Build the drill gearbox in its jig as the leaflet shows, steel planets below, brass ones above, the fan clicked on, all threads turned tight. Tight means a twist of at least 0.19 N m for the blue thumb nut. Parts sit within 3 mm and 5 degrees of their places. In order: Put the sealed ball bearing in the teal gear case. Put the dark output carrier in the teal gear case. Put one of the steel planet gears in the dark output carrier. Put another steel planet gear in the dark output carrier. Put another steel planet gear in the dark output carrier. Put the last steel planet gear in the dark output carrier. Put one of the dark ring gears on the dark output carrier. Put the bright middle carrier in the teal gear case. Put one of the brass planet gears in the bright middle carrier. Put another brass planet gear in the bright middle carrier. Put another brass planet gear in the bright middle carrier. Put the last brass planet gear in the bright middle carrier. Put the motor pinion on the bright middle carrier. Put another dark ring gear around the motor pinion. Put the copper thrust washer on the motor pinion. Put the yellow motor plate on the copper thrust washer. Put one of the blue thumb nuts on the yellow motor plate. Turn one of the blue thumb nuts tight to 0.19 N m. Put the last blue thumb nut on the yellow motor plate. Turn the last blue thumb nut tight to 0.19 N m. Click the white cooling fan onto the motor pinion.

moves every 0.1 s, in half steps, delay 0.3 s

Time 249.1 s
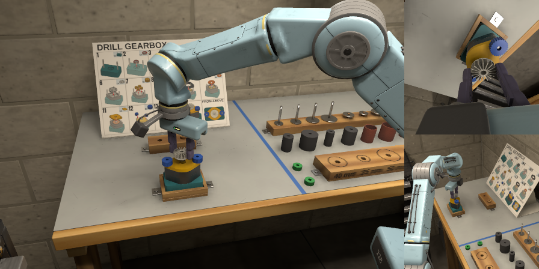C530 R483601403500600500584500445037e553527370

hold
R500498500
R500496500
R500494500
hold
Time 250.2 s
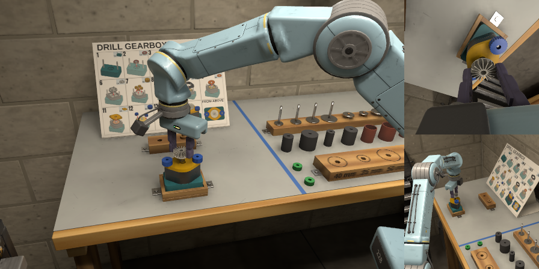C530 R483600403500600500584501445037e554527369

R500510500
R500512500
R500516500
R498520500
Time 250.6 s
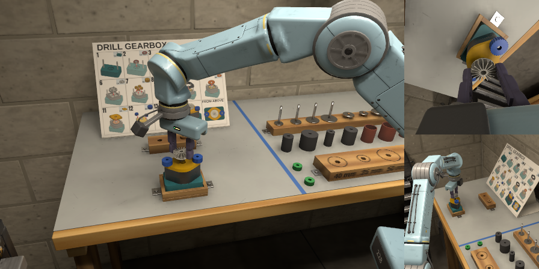C530 R483601403500600500584501445037e553527369

R498502500
hold
hold
hold
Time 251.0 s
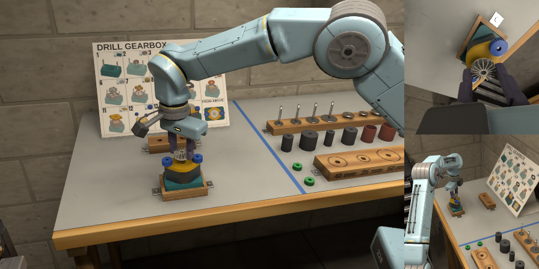C530 R483601403500600500584500445037e553527369

hold
hold
R500494500
R500490500
R500492500
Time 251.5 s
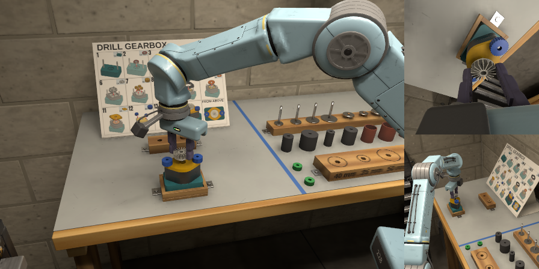C530 R483601403500600500584500445037e553527369

hold
hold
R500492500
R500484500498500502500
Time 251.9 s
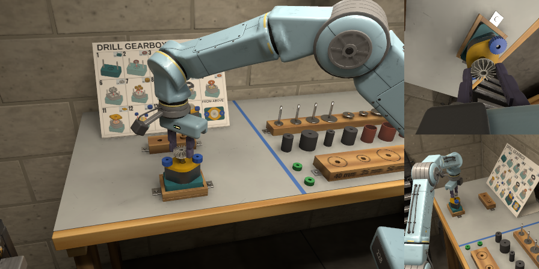C530 R483600403500600500584501445037e554527369

R500474500496500504500
R500468500496498504500
R500472498496498502500
R500482498
